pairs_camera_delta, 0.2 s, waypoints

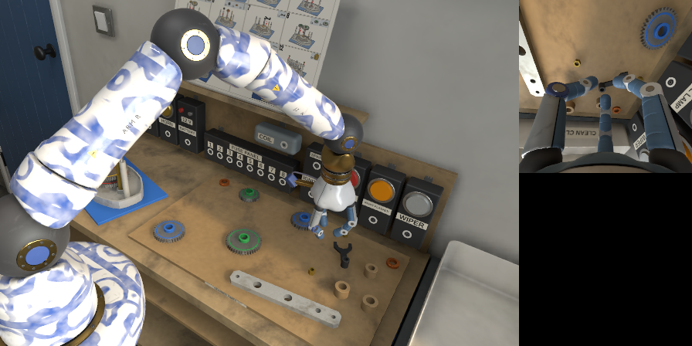R 150 123 893, -1 78 63, 76 -41 51, 27, tips 0 -21 147, 19 10 147, -18 11 146. Base. Camera 685, 7 -83 -55

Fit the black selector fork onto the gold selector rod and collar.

position x=+36 y=+25 z=-2 rotation rx=+0.6 ry=+0.9 rz=-0.1 grip=-1 thumb thumb_x=+0 thumb_y=+0 thumb_z=-1 index index_x=+0 index_y=+0 index_z=+0 middle middle_x=+0 middle_y=+0 middle_z=+0 | base forward=+0 left=+0 turn_left=+0.0
